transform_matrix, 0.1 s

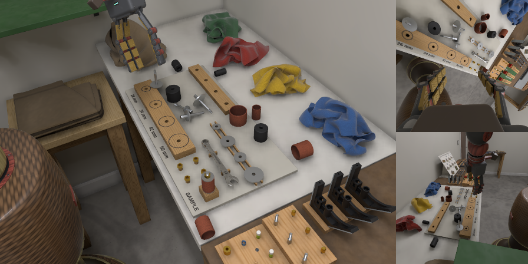R 495 85 226, 6 -45 -89, 49 -76 42, 87. Base. Camera 310 -681 705, 27 67 -69, 90 -43 -7
matrix: 0.867 0.495 0.056 0.495 0.464 -0.762 -0.451 0.085 -0.180 0.417 -0.891 0.226; gripper: 0.087
base: 0.000 0.000 0.000

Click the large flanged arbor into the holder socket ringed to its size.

matrix: 0.765 0.631 0.129 0.494 0.579 -0.587 -0.565 0.092 -0.281 0.507 -0.815 0.208; gripper: 0.047
